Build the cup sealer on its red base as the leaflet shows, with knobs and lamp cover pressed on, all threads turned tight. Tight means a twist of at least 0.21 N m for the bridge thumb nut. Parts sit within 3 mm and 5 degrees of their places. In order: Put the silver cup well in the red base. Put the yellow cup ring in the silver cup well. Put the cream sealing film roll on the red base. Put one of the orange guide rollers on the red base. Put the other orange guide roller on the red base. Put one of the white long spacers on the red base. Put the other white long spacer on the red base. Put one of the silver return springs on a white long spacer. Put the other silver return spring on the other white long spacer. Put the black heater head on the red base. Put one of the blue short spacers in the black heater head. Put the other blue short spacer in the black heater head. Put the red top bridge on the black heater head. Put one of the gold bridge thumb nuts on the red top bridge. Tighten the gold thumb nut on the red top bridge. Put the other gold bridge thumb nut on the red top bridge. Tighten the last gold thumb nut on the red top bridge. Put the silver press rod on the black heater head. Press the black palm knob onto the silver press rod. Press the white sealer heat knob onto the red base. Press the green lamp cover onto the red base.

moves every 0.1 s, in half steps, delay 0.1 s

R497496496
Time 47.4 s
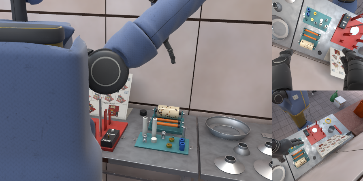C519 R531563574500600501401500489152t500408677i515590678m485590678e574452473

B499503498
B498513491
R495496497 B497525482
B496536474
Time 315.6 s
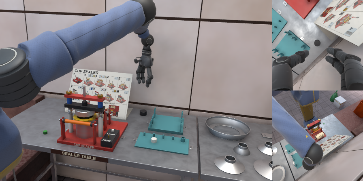C519 R518612614498600501454498589054t500461677i515538678m485538678e505502504

R497600499501500497500e514584519
R498600497e507574519
R496600498e506582520
R496594498e506586517
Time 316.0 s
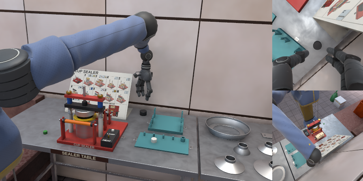C519 R518632614499600501454499589054t500461677i515538678m485538678e507513506

R498570497502500499500
R498542497
R496516498
hold
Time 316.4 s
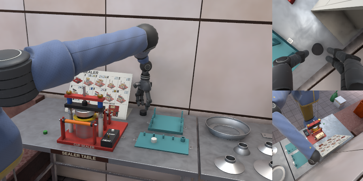C519 R518647614499600501454499589054t500461677i515538678m485538678e509526508

hold
hold
R501512497499500498500
R501526497
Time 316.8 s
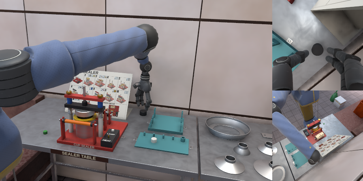C519 R518647614500600501454499589054t500461677i515538678m485538678e509526508

R498534497499500498500
R498534497
R499524498
R499516498
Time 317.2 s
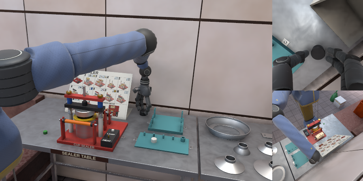C519 R519655614500600500454500589054t500461677i515538678m485538678e508531510

hold
hold
hold
hold
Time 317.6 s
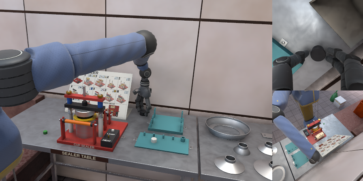C519 R519657614500600500454500589054t500461677i515538678m485538678e508532510

hold
R498496497
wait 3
Rt500505500i500496500m500496500
hold
Rt500505500i500496500m500496500
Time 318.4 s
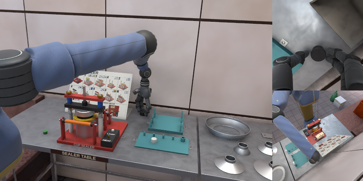C519 R519657614500600500454500589053t500461677i515537678m485537678e508532509

Rt500505500i500496500m500496500
Rt500505500i500496500m500496500
Rt500505500i500496500m500496500
Rt500499500i500501500m500496500
Rt500512496i500492498m500492498
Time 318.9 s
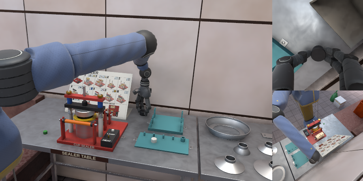C519 R519657614500600500454500589041t500468677i515532678m485532678e508532509

Rt500524491i500482495m500483495
Rt500534485i500474491m500475491
R499488498i500475492
R499472498t500532487i500474492m500474492
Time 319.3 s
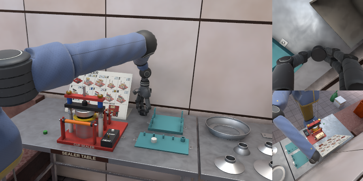C519 R519657614500600500454500589037t500471675i515531677m485530677e508532509

R496446498t500531487m500474491
R496416498e493460500
R498396497e488448503
R496392498e487450501
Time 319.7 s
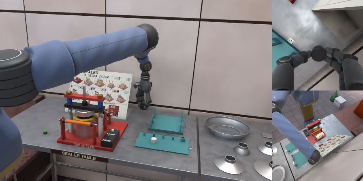C519 R519643614501600501454500589037t500471675i515531678m485530677e509525508

R497394499e483454503
R497396499
R496394498
R495394496
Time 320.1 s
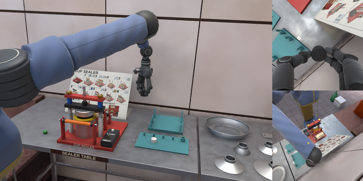C519 R518620614501600501454499589037t500471675i515531678m485530677e508512505

R490394492
R484396486e480452498
R476400477e480438491
R465406467e484432479
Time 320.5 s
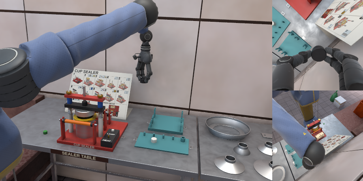C519 R516598612500600501454499589037t500471675i515531678m485530677e506500502

R455416455e497438469
R447430446e501436460
R438446440e507446455
R431460432e518466453
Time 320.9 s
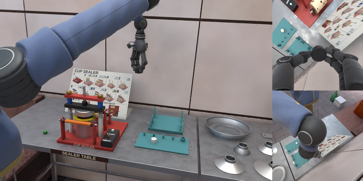C519 R506581602501600501454499589037t500471675i515531678m485530677e507483492

R426474428e526482455
R425486426e520476457
R425492426e511470458
R423496426e514480463
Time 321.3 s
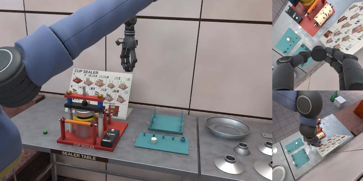C519 R491576586501600501454500589037t500471675i515531678m485530677e512475479

R423500426e520496468
R424502427e521502470
R424502427e519502474
R424500427e516502476
